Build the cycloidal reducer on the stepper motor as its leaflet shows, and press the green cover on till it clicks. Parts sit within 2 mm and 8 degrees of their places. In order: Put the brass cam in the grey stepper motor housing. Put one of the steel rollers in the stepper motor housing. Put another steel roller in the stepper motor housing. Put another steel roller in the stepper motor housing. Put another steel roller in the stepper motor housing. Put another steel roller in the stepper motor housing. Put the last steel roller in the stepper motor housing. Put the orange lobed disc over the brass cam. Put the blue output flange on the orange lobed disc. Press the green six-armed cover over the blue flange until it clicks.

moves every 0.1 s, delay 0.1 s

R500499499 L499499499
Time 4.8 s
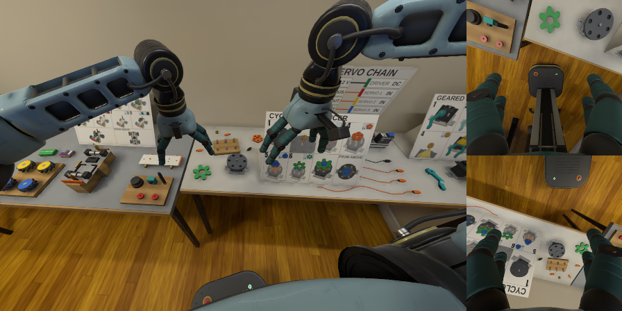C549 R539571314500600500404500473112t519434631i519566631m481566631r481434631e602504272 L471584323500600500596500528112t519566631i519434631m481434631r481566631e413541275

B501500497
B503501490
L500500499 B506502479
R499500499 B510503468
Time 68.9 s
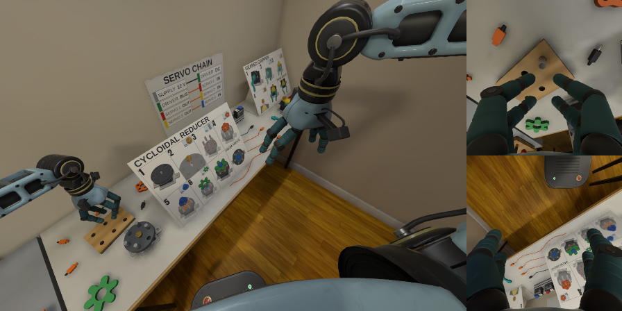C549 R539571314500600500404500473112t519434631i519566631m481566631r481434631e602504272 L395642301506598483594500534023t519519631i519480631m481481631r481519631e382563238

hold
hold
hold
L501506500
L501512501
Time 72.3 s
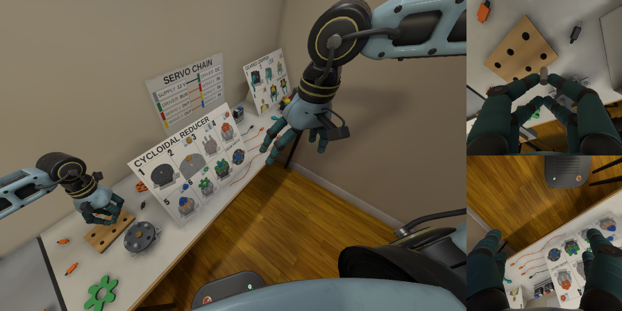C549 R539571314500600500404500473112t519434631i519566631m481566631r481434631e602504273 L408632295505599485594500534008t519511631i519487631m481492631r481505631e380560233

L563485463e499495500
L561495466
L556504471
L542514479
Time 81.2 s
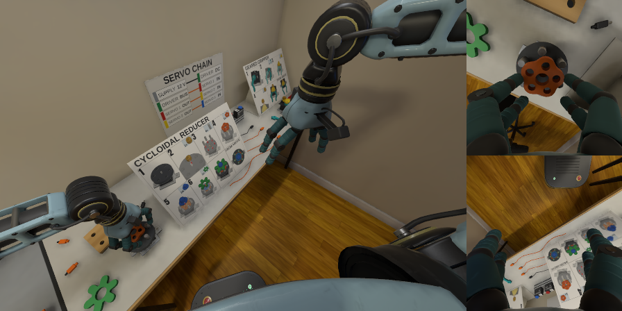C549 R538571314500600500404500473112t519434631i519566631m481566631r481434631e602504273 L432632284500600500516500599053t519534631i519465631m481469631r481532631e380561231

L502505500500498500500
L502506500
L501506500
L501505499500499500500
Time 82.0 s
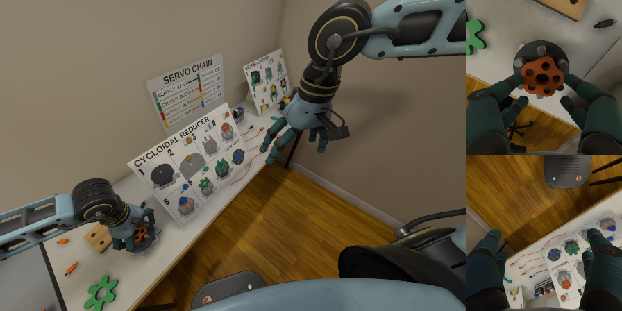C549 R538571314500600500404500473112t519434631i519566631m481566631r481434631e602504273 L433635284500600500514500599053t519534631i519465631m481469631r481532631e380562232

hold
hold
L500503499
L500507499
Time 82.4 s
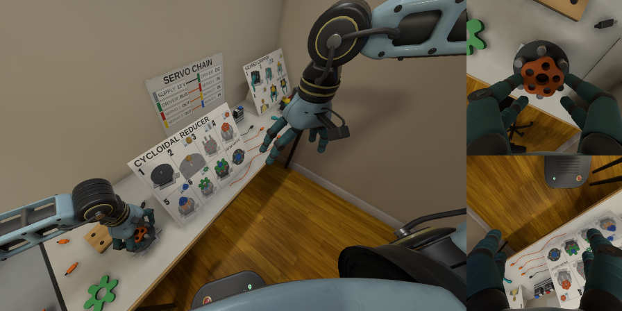C549 R538571314500600500404500473112t519434631i519566631m481566631r481434631e602504273 L433635284500600500514500599053t519534631i519465631m481469631r481532631e380562232

L500509499
L500508499
L500507499
L500506499
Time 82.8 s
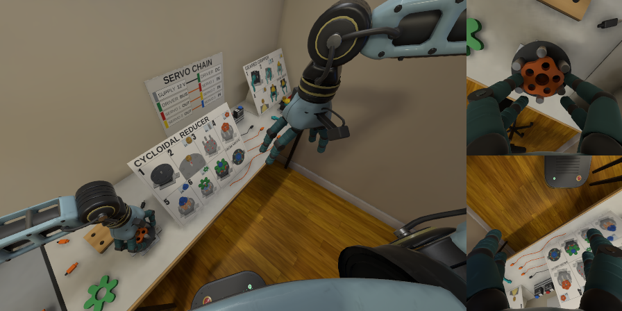C549 R538571314500600500404500473112t519434631i519566631m481566631r481434631e602504273 L433637284500600500514501599053t519534631i519465631m481469631r481532631e380563232

L500506499
L500506499
hold
hold
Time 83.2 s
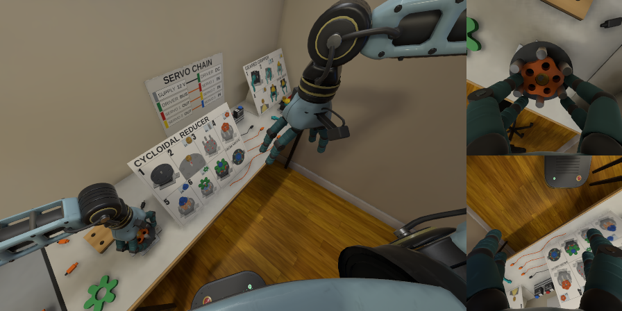C549 R538571314500600500404500473112t519434631i519566631m481566631r481434631e602504273 L433639284500600499514501599053t519534631i519465631m481469631r481532631e381564233

hold
Lt500499500i500503500
L501499499i500501500
Lt500501500i500499500m500499500r500501500e500496503
L501498499t500503500i500497500m500496500r500504500
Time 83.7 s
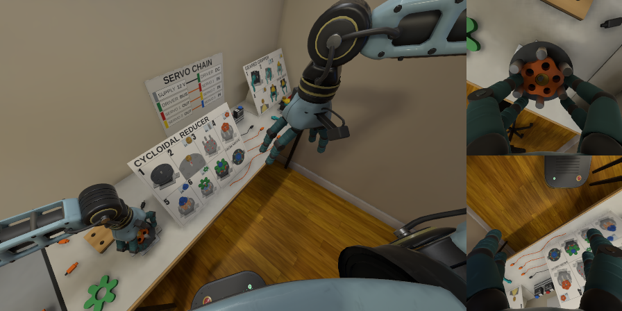C549 R538571314500600500404500473112t519434631i519566631m481566631r481434631e602504273 L433640284500600500514500599053t519534631i519465631m481469631r481532631e381564233

L500493499t500505500i500495500m500494500r500506500
L500487499t500506500i500494500m500492500r500507500
L500481499i500497500
L500478499
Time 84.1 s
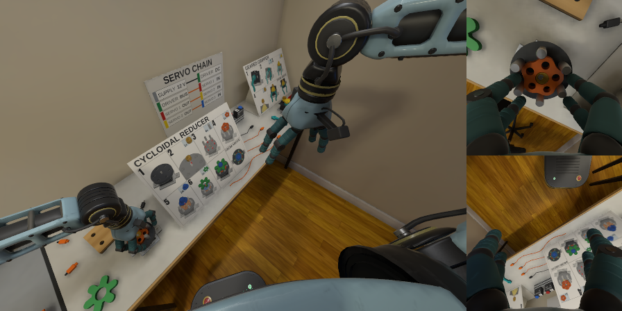C549 R538571314500600500404500473112t519434631i519566631m481566631r481434631e602504273 L433638284500600500514500599062t519538631i519460631m481463631r481537631e380562233

L500482499
L500489499
hold
hold
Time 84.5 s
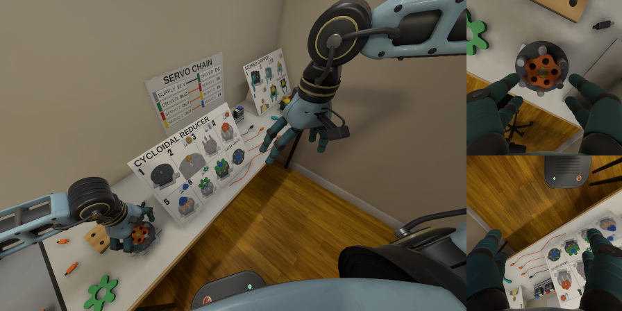C549 R538571314500600500404500473112t519434631i519566631m481566631r481434631e602504273 L433632284500600500513500599065t519541631i519459631m481460631r481540631e380561232

hold
hold
L490496509500496497500t500489499i500511499m500511500r500489500
L480493520500493494500
L470494537500489489500t500499500i500503500m500503500r500497500
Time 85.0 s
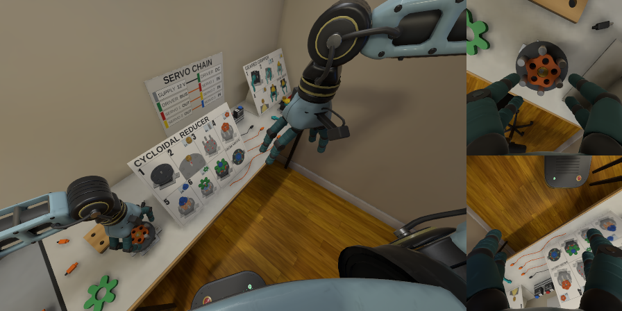C549 R538571314500600500404500473112t519434631i519566631m481566631r481434631e602504273 L433632284500600500513500599065t519540631i519459631m481460631r481540631e380561231

L465498551500486485500t500496500i500508499m500509499r500491499
L465504562500483482500t500498500i500502500m500502500r500498500
L467510567502480480500t500494499i500507499m500507499r500493499
L473514570503476480500t500498500i500502500m500502500r500498500
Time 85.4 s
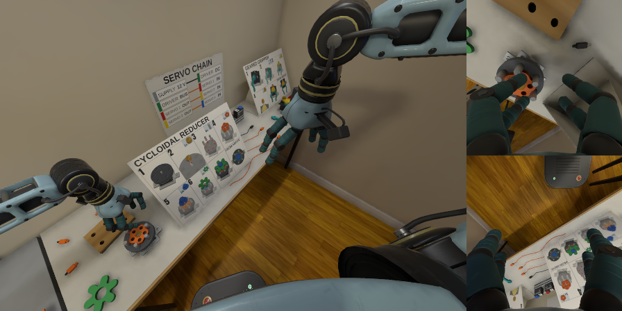C549 R538571314500600500404500473112t519434631i519566631m481566631r481434631e602504273 L423631298514599499500501600045t519531631i519470631m481471631r481529631e380561233

L479516571505472481500t500496499i500507499m500507499r500493499
L487518572506470482500t500501501i500499501m500498501r500502501e518517537
L494519573507469484500
L499521572508470485500
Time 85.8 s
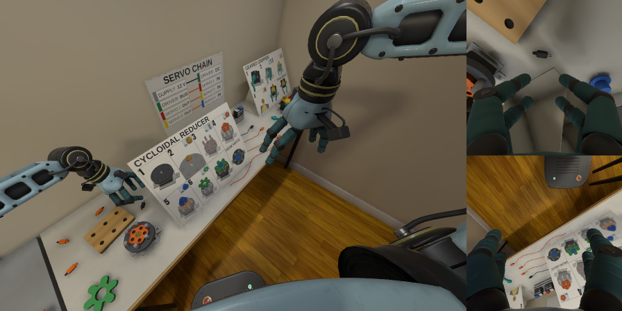C549 R539571314500600500404500473112t519434631i519566631m481566631r481434631e602504272 L416636320534594508473501596037t519527630i519474630m481475630r481525630e384565242

L502523569508472487500
L502525556507476490500
L502524543506481493500
L501517525505488496500
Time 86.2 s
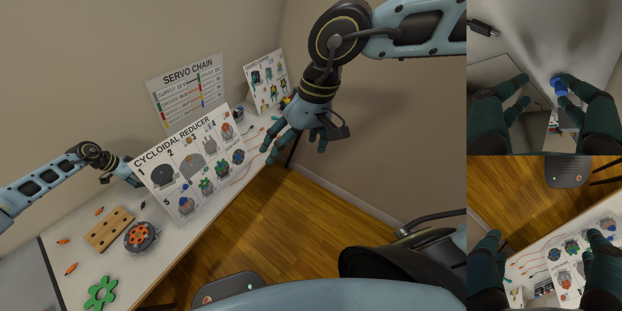C549 R539571314500600500404500473112t519434631i519566631m481566631r481434631e602504272 L415641340543587524449501586042t519530631i519472631m481472631r481528631e393572254

L501510513
L501504504502497500500
hold
hold
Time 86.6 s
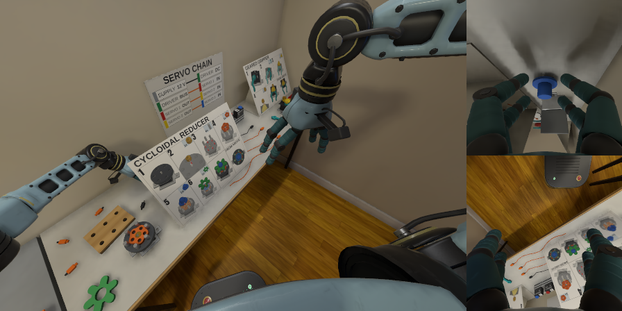C549 R539571314500600500404500473112t519434631i519566631m481566631r481434631e602504272 L415647349543584533438501579042t519530631i519472631m481472631r481528631e397575258

hold
L507500504499500501500
L514500509499500503500
L523500516497500504500
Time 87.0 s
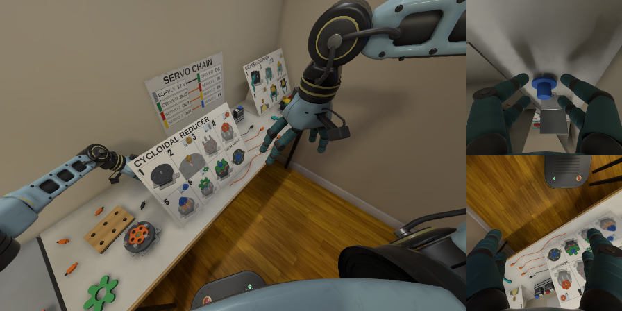C549 R539571314500600500404500473112t519434631i519566631m481566631r481434631e602504272 L416647349543584534438500578042t519530631i519472631m481472631r481528631e397575258

L528499520497500505500
L527498520497500505500
L523498517497500504500
L515499510498500503500
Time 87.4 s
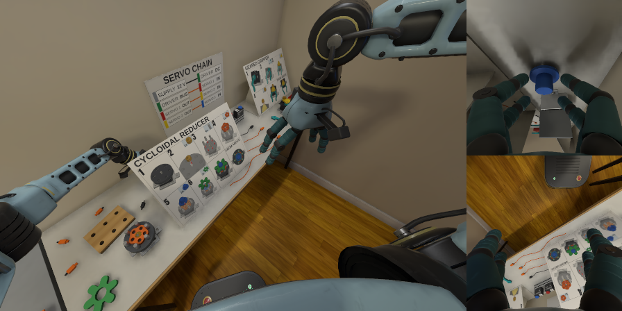C549 R539571314500600500404500473112t519434631i519566631m481566631r481434631e602504272 L423647355539587531438500578042t519530631i519472631m481472631r481528631e403575265

hold
hold
hold
hold
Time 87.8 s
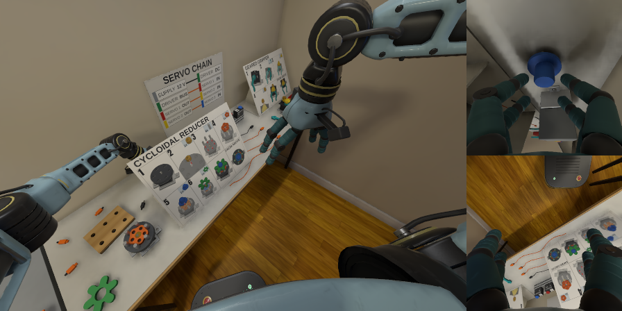C549 R539571314500600500404500473112t519434631i519566631m481566631r481434631e602504272 L426647358537588529438500578042t519530631i519472631m481472631r481528631e407575269

hold
Lt500494500i500505500m500506500r500494500
hold
Lt500494500i500505500m500506500r500494500
Lt500494500i500505500m500506500r500494500
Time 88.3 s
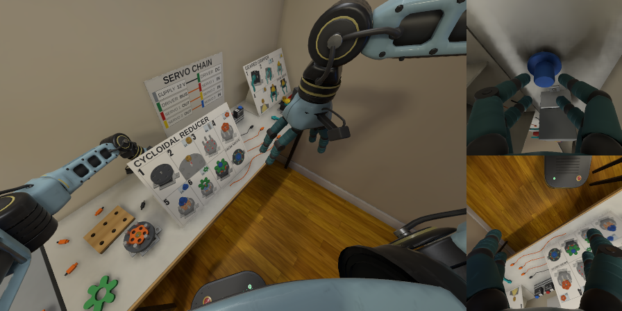C549 R539571314500600500404500473112t519434631i519566631m481566631r481434631e602504272 L426647358537588529438500578035t519525632i519475631m481475631r481525631e407575269

Lt500498499i500502499m500502499r500498499
Lt500495498i500508498m500507498r500492498
L500494497t500491497i500513496m500512496r500487496
L500485492500499500500t500489497i500516495m500515495r500485495
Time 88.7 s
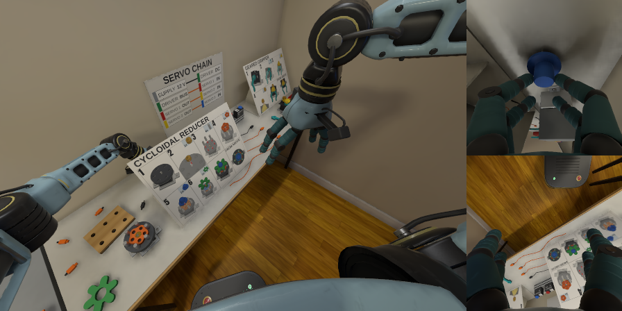C549 R539571314500600500404500473112t519434631i519566631m481566631r481434631e602504272 L426647358537588529438500578026t519520631i519479631m481481631r481519631e407575269

L498478480
L496475462500499500500m500505498r500495498
L492476445500498500500t500494498i500511497m500499501r500502501
L490478433t500496499i500508498m500496502r500504502
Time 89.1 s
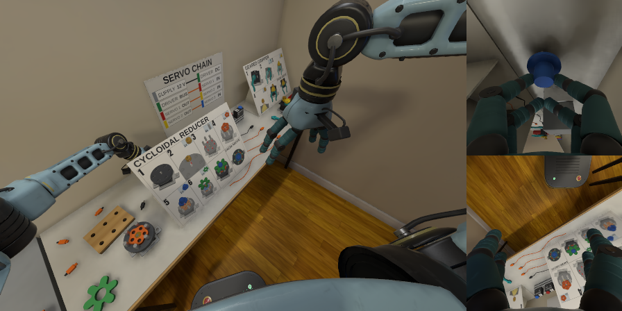C549 R539571314500600500404500473112t519434631i519566631m481566631r481434631e602504272 L426642353536588530437499578022t519519630i519480630m481493627r481507627e400571263

L489479426500498499500t500497500i500506499m500494503r500506503
L488478424t500498500i500505499m500494502r500506502
L491477424499499499500i500504499m500495502r500505502
L496474425t500498499i500503499m500496501r500504501
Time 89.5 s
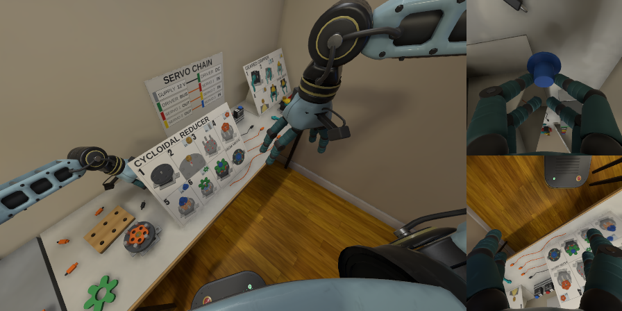C549 R539571314500600500404500473112t519434631i519566631m481566631r481434631e602504272 L423635333535588532435499576024t519520631i519480631m481488629r481512629e385566244

L504471427m500497501r500503501
L513470428t500499500i500502500m500497501r500503501
L520474429t500498500i500504499m500499500r500501500
L524482430499502499500t500496499i500507498m500502499r500498499
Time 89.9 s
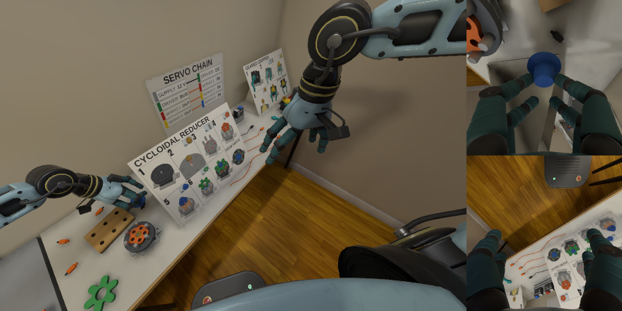C549 R539571314500600500404500473112t519434631i519566631m481566631r481434631e602504273 L423627311535588532434499575025t519520631i519479631m481484630r481516630e379560223

L523492437i500506498
L519502449i500505499
L513507465499502500500t500497499m500500501r500500501
L507507480r500501500
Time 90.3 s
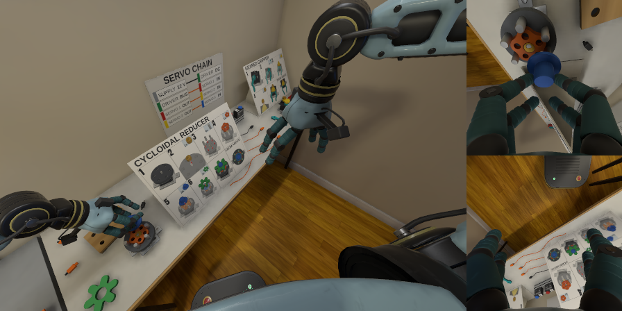C549 R538571315500600500404500473112t519434631i519566631m481566631r481434631e602504273 L429623291535588531435499576024t519519631i519479631m481485630r481514630e379556207

Li500505499
Lt500498500i500504499m500499500r500501500
hold
Lt500499500i500503499m500499500r500501501
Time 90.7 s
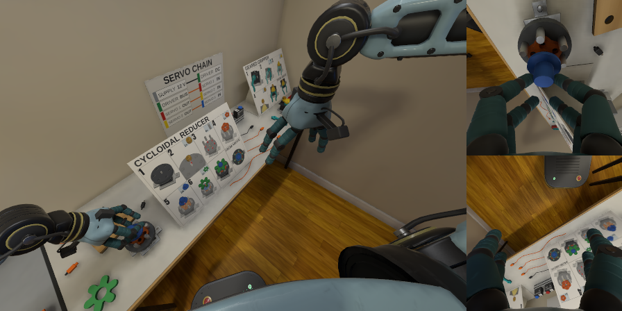C549 R538571315500600500404500473112t519434631i519566631m481566631r481434631e602504273 L431625286536588530436500577024t519519631i519479631m481485631r481515630e379555203

Lm500499500
L500502499m500499500r500501500
L499506499r500501500
L499510499m500499500
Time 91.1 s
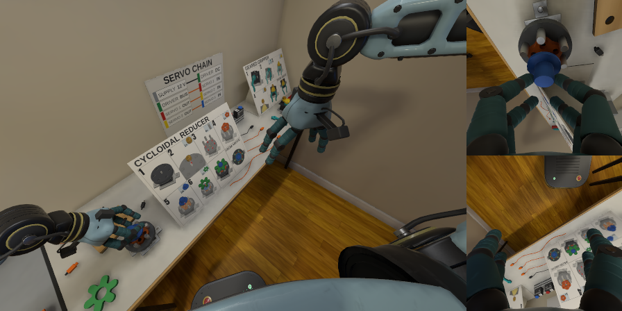C549 R538571315500600500404500473112t519434631i519566631m481566631r481434631e602504273 L431625286536588530436500577025t519520631i519479631m481484631r481516631e379555203

L500511499
L500510499
L501508500
L501506500
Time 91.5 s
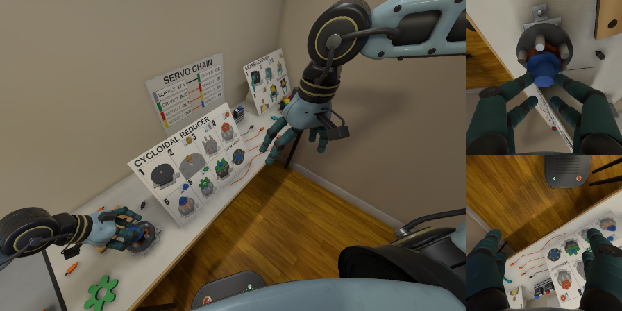C549 R538571315500600500404500473112t519434631i519566631m481566631r481434631e602504273 L431629286536588530436500577025t519520631i519479631m481483631r481517631e379556204

L501506500
L501506499
L501505499
L501504499
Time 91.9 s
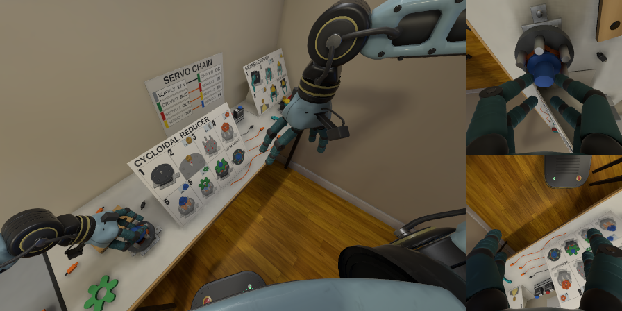C549 R538571315500600500404500473112t519434631i519566631m481566631r481434631e602504273 L431631286536588530436500577025t519520631i519479631m481483631r481517631e379556205

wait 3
L500499500t500499500i500501500
Lt500499500i500499500
Lt500502500i500498500m500498500r500502500
L500497499t500505500i500496500m500495500r500505500
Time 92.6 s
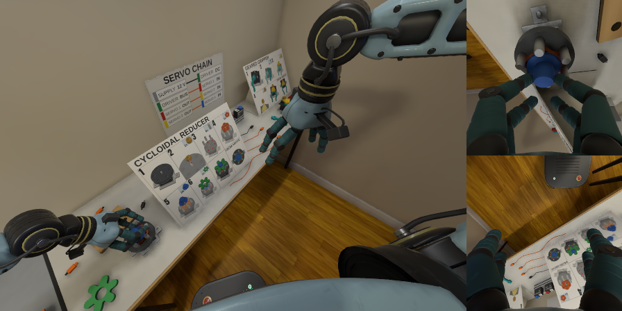C549 R538571315500600500404500473112t519434631i519566631m481566631r481434631e602504273 L431632287536588530436500577026t519520631i519478631m481483631r481517631e379557206

L500489498t500511500i500490500m500488500r500512500
L499481495499502501500t500519500i500480500m500478501r500522501
L492483486497505503500i500485500
L484492473495508506500r500513500
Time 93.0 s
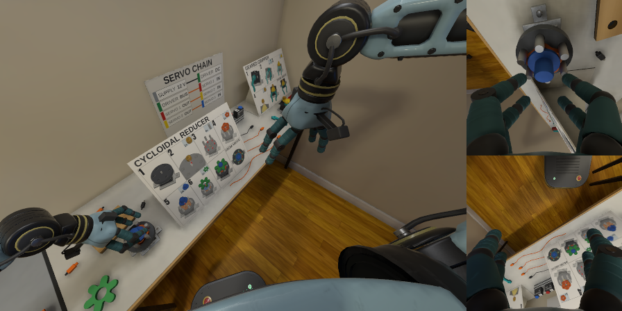C549 R538571315500600500404500473112t519434631i519566631m481566631r481434631e602504273 L430628286536589529437500577054t519535632i519465632m481468632r481532631e379556204

L475504459492512511500
L470514448490515515500e507493472
L467523443488517519500i500499500e507494475
L466529441488519521500e507495477
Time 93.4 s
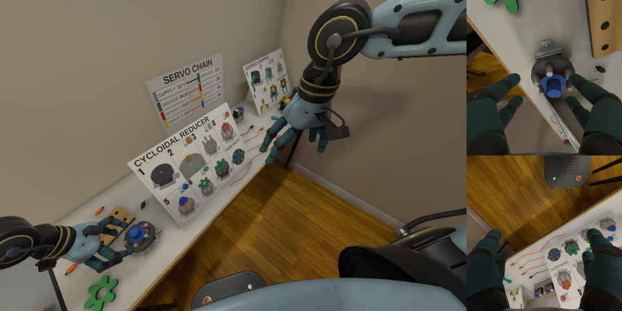C549 R538571315500600500404500473112t519434631i519566631m481566631r481434631e602503273 L423629274528594519447499585065t519541631i519460631m481460632r481541631e381553197

L466533443489520522500
L468535445491521521500
L474533453493518517500
L482528462495515513500
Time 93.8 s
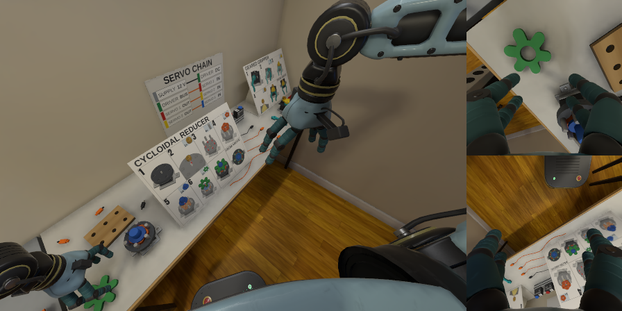C549 R538571315500600500404500473112t519434631i519566631m481566631r481434631e602504273 L413638258512599506463499593065t519541631i519459631m481459632r481541631e383551190

L490519475497510508500
L496510486
hold
hold
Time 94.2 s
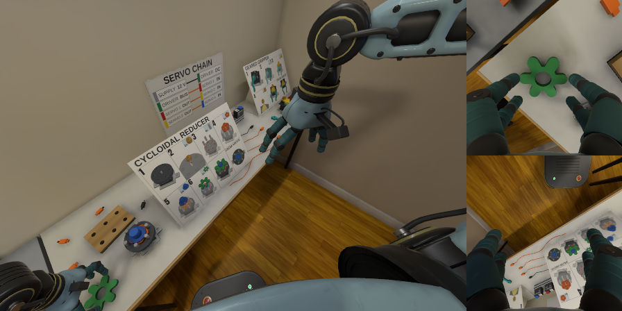C549 R538571315500600500404500473112t519434631i519566631m481566631r481434631e602504273 L409646249501600501476500597065t519541631i519459631m481459632r481541631e384550188

hold
hold
L501508499
L501516499500500501500
L501521499
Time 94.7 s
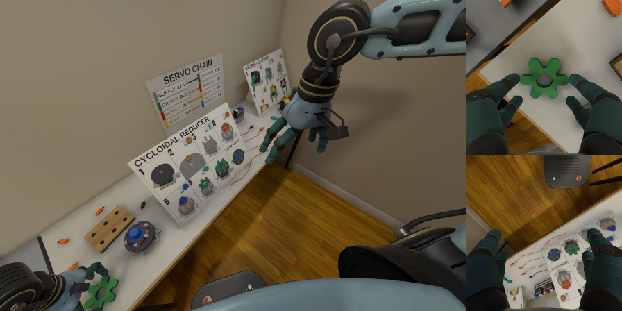C549 R538571315500600500404500473112t519434631i519566631m481566631r481434631e602504273 L408647248500600500476500597065t519541631i519459631m481459632r481541631e384550189

L501521499
L501517499
L501513499
L501507499500500500500
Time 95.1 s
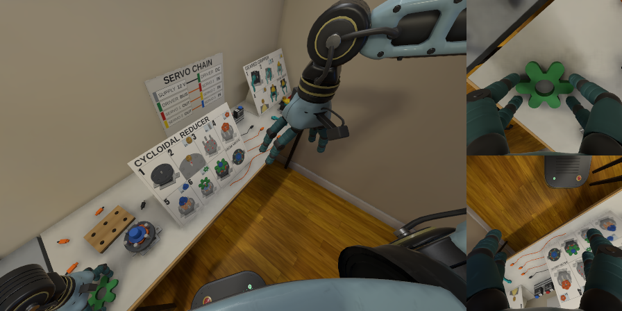C549 R538571315500600500404500473112t519434631i519566631m481566631r481434631e602504273 L409653248500600500476500597065t519541631i519459631m481459632r481541631e382552193

hold
hold
hold
Lt500495500i500506500m500505500r500494500
Lt500489500i500512500m500511500r500488500
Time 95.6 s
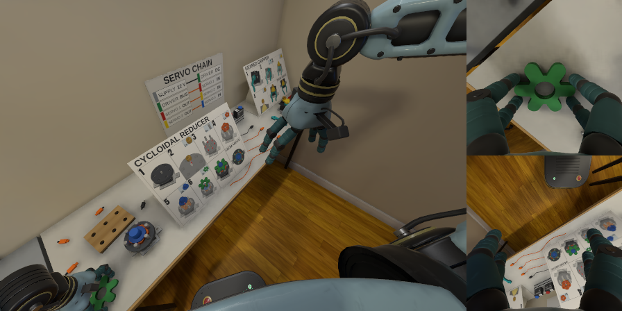C549 R538571315500600500404500473112t519434631i519566631m481566631r481434631e602504273 L409655248500600500476500597065t519541631i519459631m481460632r481541631e382553194

Lt500489500i500512500r500488500
Lt500497500i500501500m500503500r500498500
Lt500494499i500508499m500509499r500492499
Lt500490498i500515497m500515497r500485497
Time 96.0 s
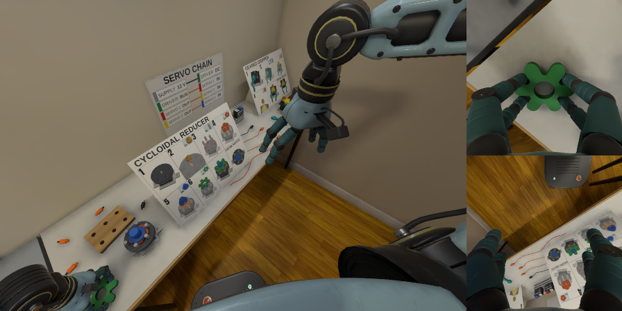C549 R538571315500600500404500473112t519434631i519566631m481566631r481434631e602504273 L409655248500600500476500597047t519532631i519469631m481467632r481531631e382553194

L500499500t500488497i500519495m500519495r500481495
L501490502r500484496
L503479505m500516496
L508467517500498500500
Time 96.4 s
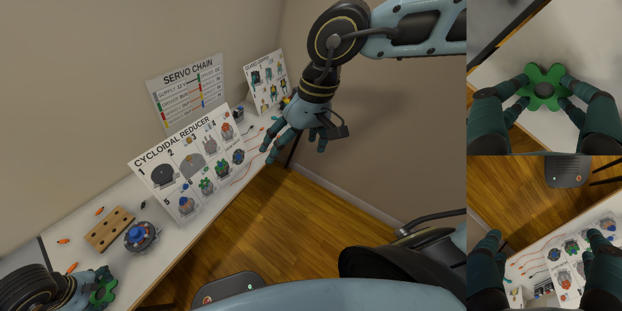C549 R538571315500600500404500473112t519434631i519566631m481566631r481434631e602504273 L409653248500600500476500597040t518528631i519472631m481471631r481528631e382553194

L514458530500497500500
L518452541500496500500
L521449545500496500500
L525450546500496500500
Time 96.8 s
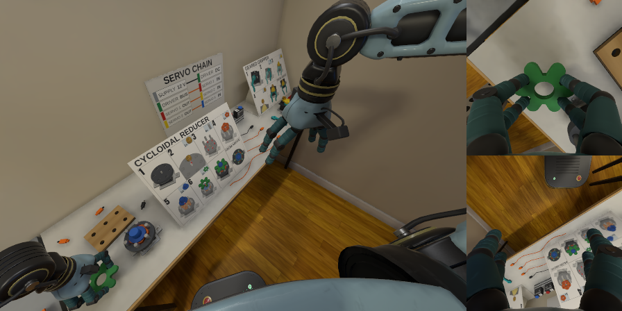C549 R538571315500600500404500473112t519434631i519566631m481566631r481434631e602504273 L412641258500600500473500596040t518528630i519472631m481471631r481528631e382553195

L530454547500497500500
L534465549500496500500
L535477551500496500500e497513570
L531492545500496500500e500510563
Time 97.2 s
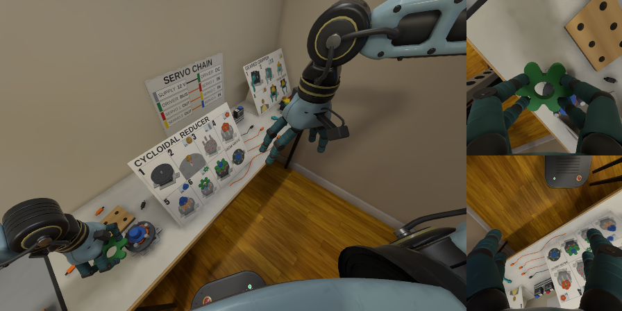C549 R538571315500600500404500473112t519434631i519566631m481566631r481434631e602504273 L421628272500600499469501595040t518528630i519472631m481471631r481528631e379557209

L524501535
L515505521501498500500
hold
hold
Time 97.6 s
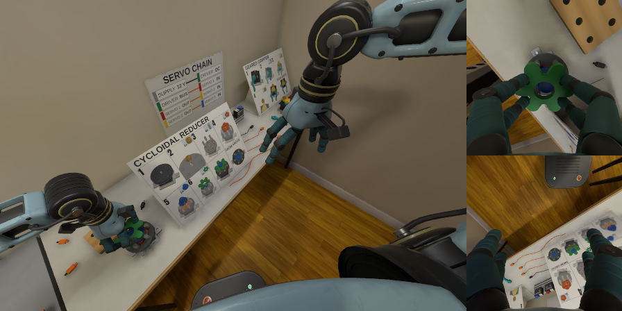C549 R538571314500600500404500473112t519434631i519566631m481566631r481434631e602503272 L428627283500600499466501594040t518528630i519472631m481471631r481528631e379559225

hold
hold
hold
L500502500500499500500
L500505500500498500500
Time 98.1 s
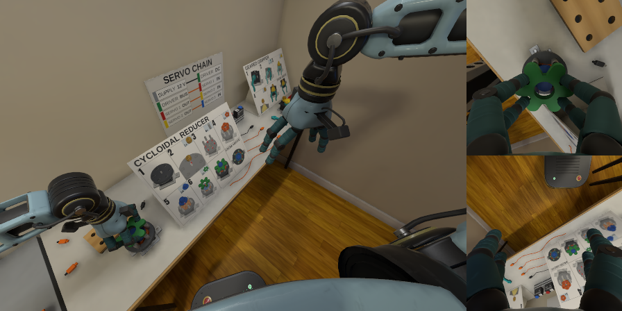C549 R538571314500600500404500473112t519434631i519566631m481566631r481434631e602504273 L428628284500600500466500594040t518528630i519472631m481471631r481528631e379560227

L500507500
L500507500
L500508499
L500509499
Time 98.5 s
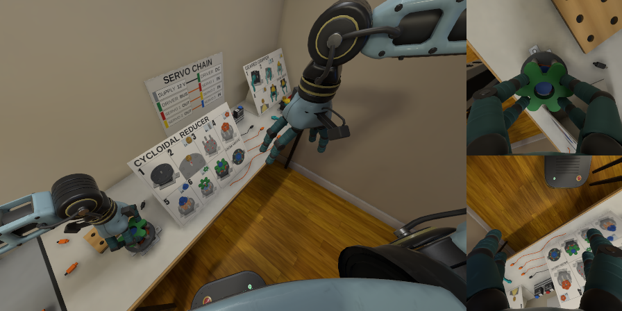C549 R538571314500600500404500473112t519434631i519566631m481566631r481434631e602504273 L428630284500600500464500593040t518528630i519472631m481471631r481528631e379560227

L500509499
L500508499
L501507499
L501506499
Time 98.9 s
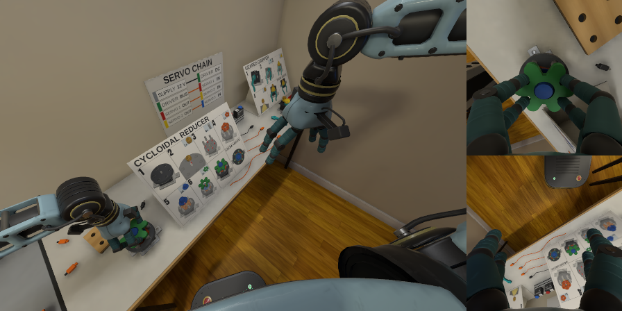C549 R538571314500600500404500473112t519434631i519566631m481566631r481434631e602504273 L428633284500600500464500593040t518528630i519472631m481471631r481528631e379561227

L501506499
L500506499
hold
hold
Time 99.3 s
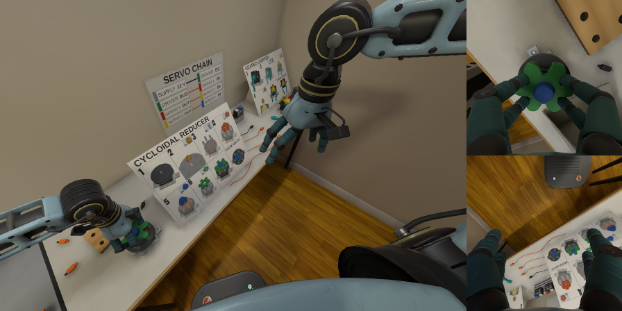C549 R538571314500600500404500473112t519434631i519566631m481566631r481434631e602504273 L428635284500600500464500593040t518528630i519472631m481471631r481528631e379562228

L500502499
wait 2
L500502499t501483496i499526491m499526492r499473491
L500504499t500474491i500539482m500539483r500461482
L500506499t500473490i500540480m500540481r500460480
L500508499
L500510499m499540481
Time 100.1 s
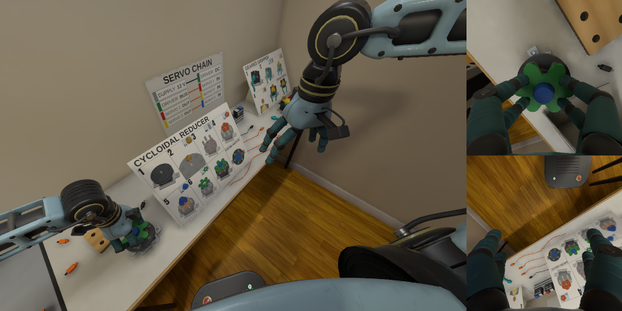C549 R538571315500600500404500473112t519434631i519566631m481566631r481434631e602504273 L428635284500600500464500593038t518527630i519473631m481471631r481527631e379562228

L500511499
L500513499
L500513499
L500513499
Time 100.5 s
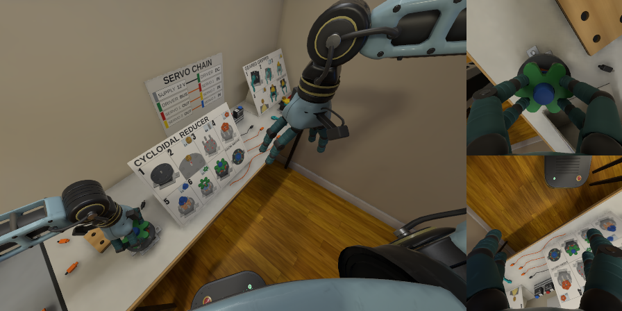C549 R538571315500600500404500473112t519434631i519566631m481566631r481434631e601504274 L427636285500600500464500593037t517527630i519473630m481472630r481527630e379563229

hold
hold
L500509499
L500505499
L500502499
